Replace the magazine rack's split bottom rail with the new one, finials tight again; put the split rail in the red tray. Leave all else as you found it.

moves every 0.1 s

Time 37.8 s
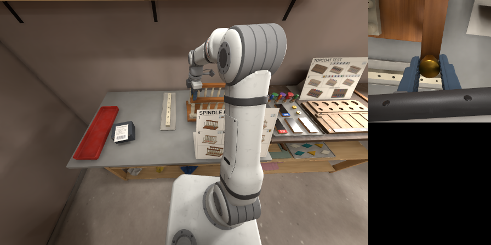C552 R516625396500600501532500405026e531527312

R500500500500445500500
R500500500500444500500
R500500500501444500500
R500500500501445500500
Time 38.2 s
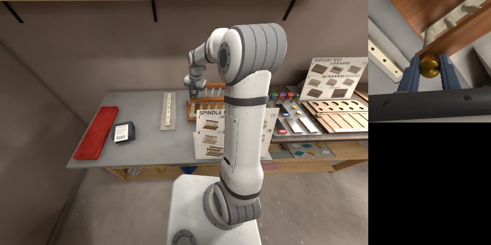C552 R516624396500600501592500461027e531527312

R500500500500445500500
R500500500500444500500
R500500500500444500500
R500500500500445500500
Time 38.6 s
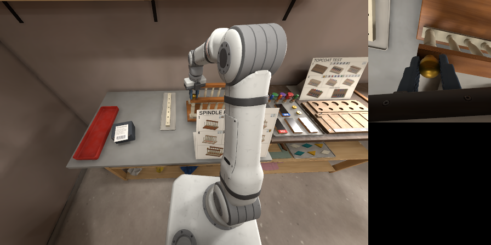C552 R516624396500600501591500542026e531527312

R500500500500445500500
R500500500500445500500
R500500500500444500500
R500500500500444500500
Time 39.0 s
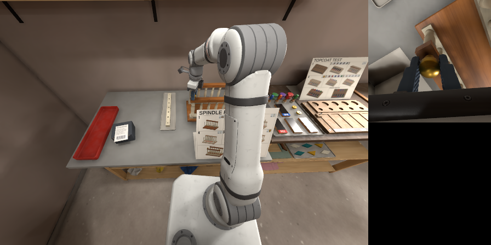C552 R516624396500600500530500595026e531527312

R500500500500445500500
R500500500500445500500
R500499500500444500500
R500499500500444500500
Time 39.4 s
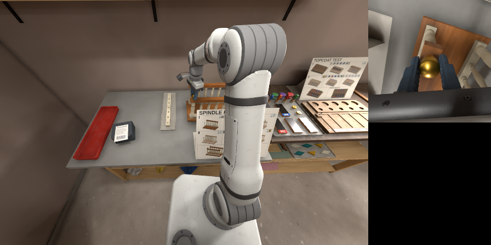C552 R516624396500600500449500586026e531528312

R500498500500445500500
R500498500500445500500
R500498500500445500500
R500498500500448500500
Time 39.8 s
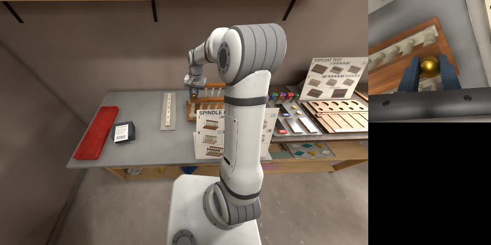C552 R516624396501600500402501521026e531527312

R500498499500467500500
R500499499
hold
hold
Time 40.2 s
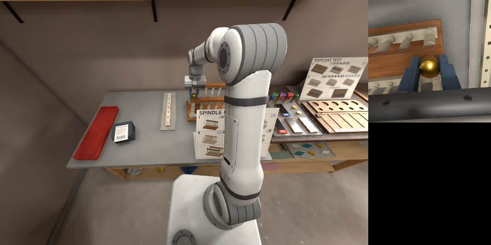C552 R516624396501600500400501502026e531527312

R500488500
R499477500
R492478499
R482487499500502500500
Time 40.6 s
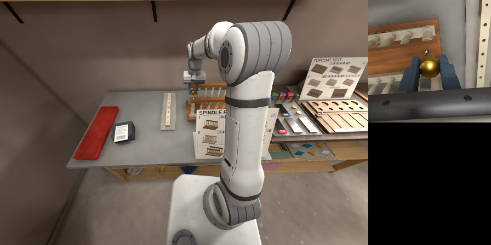C552 R513616396501600500400501503026e531526310

R467499499500506500500
R455509498500511500500
R448517498500516500500
R446522497500519501500
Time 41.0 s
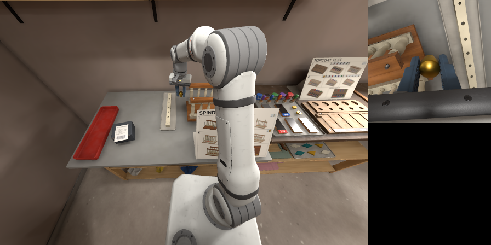C552 R493621395501600500402501522026e524529312

R447525496500520501500
R447527496500520500500
R448529496500520500500
R449530497501520501500
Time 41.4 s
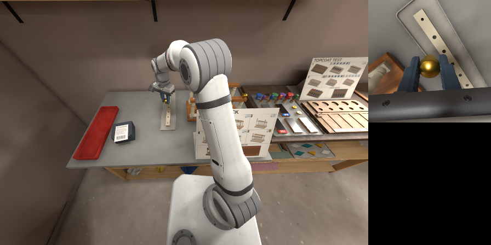C552 R470633393501600500413501550026e512536317

R450531496501521501500
R451532496500521501500
R451533496500520500500
R452533496500520500500
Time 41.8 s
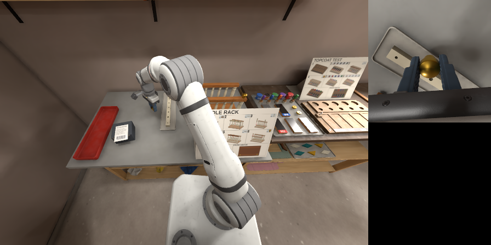C552 R448648392501600500433500574026e498546322

R453535496500518501500
R456537497500514501500
R463540498500509500500
R472540498
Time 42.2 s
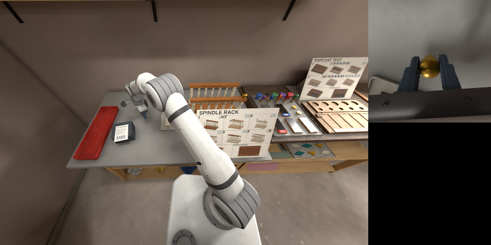C552 R431665390501600500447501585026e485561327

R486536499
R497528499
R501517500
R500509500
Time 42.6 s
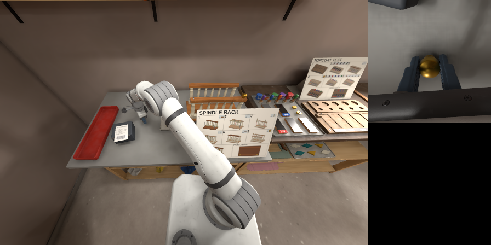C552 R428676390500600500447500585026e481569329

hold
hold
R501501500
R501502500
hold
hold
R500501500
R500501500500500500516
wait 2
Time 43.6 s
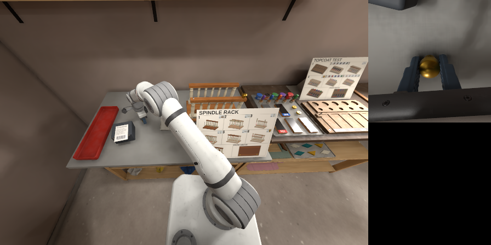C552 R428676390500600500447500585030e481570329

hold
R501499500
hold
R500498500
